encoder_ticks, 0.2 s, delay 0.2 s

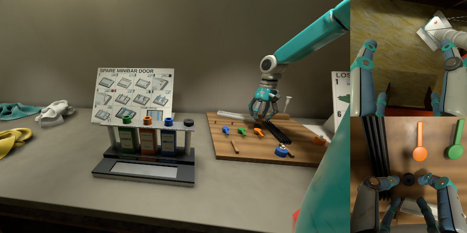R joints 28 101 -71 72 121 -54 -19, 264 -731 879, 0 0 -100, 98 -19 0, 46, tips 0 -30 123, 30 0 123, 0 29 123, -30 0 123. L joints 87 78 -45 115 -61 113 -25, 347 300 1222, 0 0 -100, 0 -100 0, 126, tips 0 73 123, 73 0 123, 0 -73 123, -73 0 123. Torso joints 487. Base. Head -46 23. Camera 141 -66 1116, 64 -66 -39, -72 -70 0
2364,3202,1238,2872,3422,1438,1827,46,0,-30,123,30,0,123,0,29,123,-30,0,123,3040,2938,1540,3359,1349,3335,1765,126,0,73,123,73,0,123,0,-73,123,-73,0,123,487,0,0,2048,1529,2311

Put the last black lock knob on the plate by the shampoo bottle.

2406,3166,1161,2843,3437,1472,1814,47,0,-30,123,30,0,123,0,30,123,-30,0,123,3040,2939,1540,3359,1349,3334,1765,126,0,73,123,73,0,123,0,-73,123,-73,0,123,487,0,0,2048,1531,2311
